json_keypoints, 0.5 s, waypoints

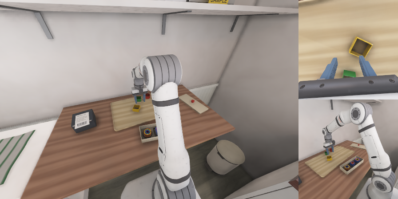R 594 -18 71, -1 0 -100, 2 100 0, 54. Base. Camera 5 121 560, 74 -27 -62, -34 -94 0
{"arm": {"points": [595.2, -17.2, 191.1, 593.5, -54.5, 71.3, 595.0, 19.3, 71.0]}, "base": [0.0, 0.0, 0.000]}

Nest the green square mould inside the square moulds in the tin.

{"arm": {"points": [688.9, -27.5, 174.9, 676.5, -62.5, 55.0, 700.8, 7.2, 54.9]}}
